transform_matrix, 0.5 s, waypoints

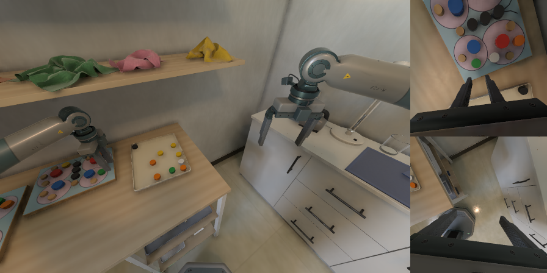R 515 -271 241, 0 0 -100, 0 -100 0, 128. L 539 462 65, 0 0 -100, 96 27 0, 40. Base. Camera 139 2 585, 76 1 -65, 1 -100 0
right matrix: 1.000 0.000 -0.001 0.515 0.000 -1.000 0.000 -0.271 -0.001 0.000 -1.000 0.241; gripper: 0.128
left matrix: -0.275 0.961 -0.003 0.539 0.961 0.275 0.002 0.462 0.003 -0.002 -1.000 0.065; gripper: 0.040
base: 0.000 0.000 0.000

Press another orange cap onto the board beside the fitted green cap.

right matrix: 1.000 0.000 -0.003 0.515 0.000 -1.000 -0.001 -0.271 -0.003 0.001 -1.000 0.240
left matrix: 0.317 0.948 -0.007 0.587 0.948 -0.317 -0.001 0.311 -0.003 -0.006 -1.000 0.058
